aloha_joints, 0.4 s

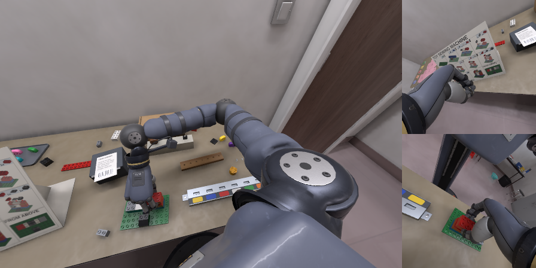R joints 73 33 -82 112 110 -80 -69, 335 -42 77, 0 0 -100, -82 57 0, 26, tips 15 24 124, 24 66 125, 7 66 125, -10 43 56, -22 42 51. L joints 136 93 -106 133 85 -85 40, 397 359 266, 0 0 -100, -100 0 0, 0, tips 15 -41 124, 23 -50 125, 6 -49 125, -10 -41 60, -22 -40 55. Torso joints 577. Base. Head -42 46. Camera 110 -54 550, 52 -47 -72, -67 -74 0
[2.370, 1.629, -1.853, 2.313, 1.475, -1.480, 0.691, 0.00, 0.015, -0.041, 0.124, 0.023, -0.050, 0.125, 0.006, -0.049, 0.125, -0.010, -0.041, 0.060, -0.022, -0.040, 0.055, 1.269, 0.573, -1.427, 1.963, 1.924, -1.400, -1.206, 0.27, 0.015, 0.024, 0.124, 0.024, 0.066, 0.125, 0.007, 0.066, 0.125, -0.010, 0.043, 0.056, -0.022, 0.042, 0.051, 0.577, 0.000, 0.000, 0.000, -0.734, 0.800]

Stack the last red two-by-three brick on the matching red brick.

[2.370, 1.629, -1.853, 2.313, 1.475, -1.480, 0.691, 0.00, 0.015, -0.043, 0.123, 0.023, -0.049, 0.125, 0.006, -0.048, 0.124, -0.010, -0.041, 0.059, -0.021, -0.040, 0.054, 1.253, 0.564, -1.438, 1.953, 1.907, -1.396, -1.222, 0.12, 0.017, 0.044, 0.119, 0.023, 0.056, 0.122, 0.006, 0.055, 0.121, -0.010, 0.043, 0.056, -0.022, 0.042, 0.050, 0.577, 0.000, 0.000, 0.000, -0.734, 0.800]
